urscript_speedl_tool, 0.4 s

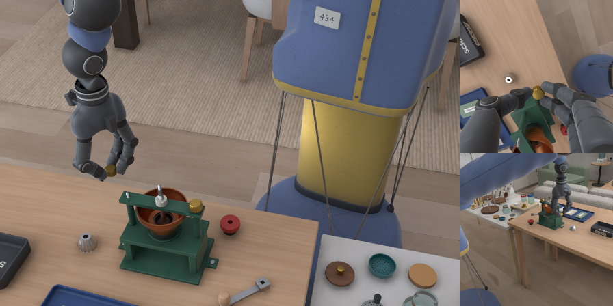R -252 771 816, 0 100 0, 67 0 74, 15, tips 0 -19 176, 15 18 178, -15 18 178. Camera 925, 0 67 74, 100 0 0

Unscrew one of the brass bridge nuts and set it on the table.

speedl(in_tool([0.011, 0.001, 0.148, 0.00, 0.00, 0.09]), a=5)
rq_move(255)
set_thumb([0.000, 0.000, 0.000])
set_index([0.000, 0.000, 0.000])
set_middle([0.000, 0.000, 0.000])
